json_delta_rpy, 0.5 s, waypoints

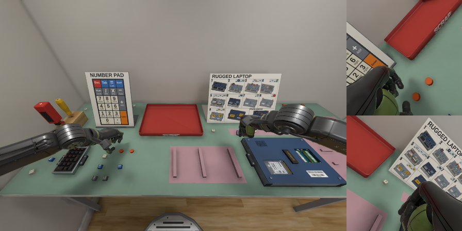R 430 -303 909, -1 0 -100, 100 -1 -1, 0, tips 21 44 80, 17 46 124, 6 43 75, -10 41 66, -23 39 59. L 422 275 830, -2 0 -100, -96 29 2, 15, tips 17 -26 107, 17 -68 107, 6 -43 74, -10 -40 66, -21 -39 60. Base. Head 0 42. Camera 104 0 1319, 74 0 -67, 0 -100 0

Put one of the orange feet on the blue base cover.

{"right": {"position": {"x": -0.1, "y": 0.0, "z": 0.0}, "thumb": {"thumb_x": 0.4, "thumb_y": 0.2, "thumb_z": 0.8}, "index": {"index_x": -0.5, "index_y": 1.9, "index_z": 0.8}, "middle": {"middle_x": 0.1, "middle_y": 0.1, "middle_z": 0.1}, "ring": {"ring_x": -0.1, "ring_y": -0.7, "ring_z": 0.6}, "little": {"little_x": 0.1, "little_y": -0.2, "little_z": 0.7}}, "left": {"position": {"x": 2.1, "y": -5.1, "z": -57.6}, "rotation": {"roll": 0.1, "pitch": 0.0, "yaw": -3.1}, "thumb": {"thumb_x": 0.0, "thumb_y": 0.5, "thumb_z": 0.3}, "index": {"index_x": -0.1, "index_y": 0.1, "index_z": 0.1}, "middle": {"middle_x": -0.1, "middle_y": 0.5, "middle_z": -0.2}, "ring": {"ring_x": -0.2, "ring_y": 0.7, "ring_z": -0.2}, "little": {"little_x": 0.4, "little_y": 0.1, "little_z": -0.7}}}
